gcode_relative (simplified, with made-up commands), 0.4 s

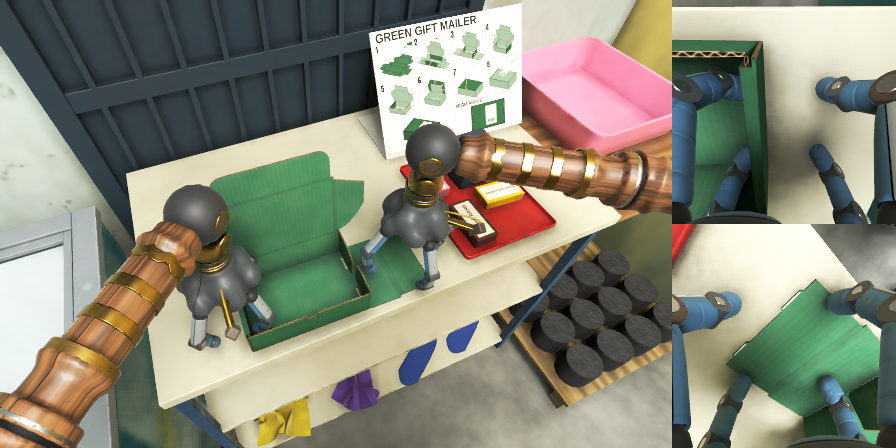R 681 -212 840, 0 2 -100, 18 98 2, 122, tips 0 -67 179, 68 0 179, 0 74 179, -69 0 179. L 748 146 843, 1 5 -100, -59 81 4, 89, tips 0 55 179, 55 0 179, 1 -54 179, -55 0 179. Base. Camera 362 152 1530, 53 -33 -78, -53 -85 0

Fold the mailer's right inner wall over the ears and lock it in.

T1 G91 G1 X0.0 Y0.0 Z0.0 A0.0 B0.0 C0.0 S106.3
T1 M100 (thumb) 0.0 6.6 -1.0
T1 M100 (index) -9.1 0.2 -0.9
T1 M100 (middle) -0.2 -2.5 -0.2
T1 M100 (ring) 8.2 0.2 -1.2
T2 G91 G1 X0.0 Y0.0 Z0.0 A0.0 B0.0 C0.0 S85.6
T2 M100 (middle) -0.1 1.2 0.5
